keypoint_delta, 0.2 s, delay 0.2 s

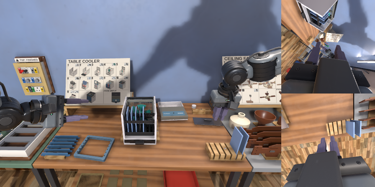R 316 390 552, 1 98 17, 100 0 -4, 15. L -207 286 467, 69 35 63, 6 -90 43, 44. Base. Camera 608, -1 44 90, 100 3 0

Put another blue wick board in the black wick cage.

R590520484500500501500500501 L500500500 B500500500
